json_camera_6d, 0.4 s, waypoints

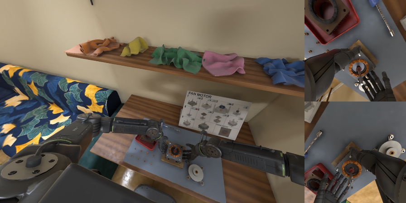R 170 282 610, -87 6 48, 37 74 56, 20, tips 58 74 73, 27 102 96, 4 110 101, -17 103 97, -38 91 81. L 121 270 623, 87 48 5, 36 -57 -74, 20, tips 58 -73 73, 26 -102 97, 5 -109 101, -17 -102 98, -37 -88 85. Base. Camera 753, 0 -70 -71
{"right": {"position": [0.170, 0.282, 0.610], "rotation": [0.324, -0.669, 0.669, 0.367, 0.741, 0.563], "gripper": 0.020, "thumb": [0.058, 0.074, 0.073], "index": [0.027, 0.102, 0.096], "middle": [0.004, 0.110, 0.101], "ring": [-0.017, 0.103, 0.097], "little": [-0.038, 0.091, 0.081]}, "left": {"position": [0.121, 0.270, 0.623], "rotation": [0.328, -0.667, 0.669, 0.357, -0.568, -0.741], "gripper": 0.020, "thumb": [0.058, -0.073, 0.073], "index": [0.026, -0.102, 0.097], "middle": [0.005, -0.109, 0.101], "ring": [-0.017, -0.102, 0.098], "little": [-0.037, -0.088, 0.085]}, "base": [0.000, 0.000, 0.000]}

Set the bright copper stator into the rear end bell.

{"right": {"position": [0.173, 0.282, 0.607], "rotation": [0.327, -0.668, 0.669, 0.333, 0.743, 0.580], "gripper": 0.004, "thumb": [0.058, 0.074, 0.073], "index": [0.027, 0.108, 0.093], "middle": [0.004, 0.094, 0.109], "ring": [-0.017, 0.103, 0.097], "little": [-0.038, 0.091, 0.081]}, "left": {"position": [0.118, 0.268, 0.621], "rotation": [0.325, -0.668, 0.669, 0.322, -0.587, -0.742], "gripper": 0.004, "thumb": [0.058, -0.073, 0.073], "index": [0.026, -0.107, 0.093], "middle": [0.005, -0.092, 0.109], "ring": [-0.016, -0.102, 0.098], "little": [-0.038, -0.090, 0.082]}, "base": [0.000, 0.000, 0.000]}
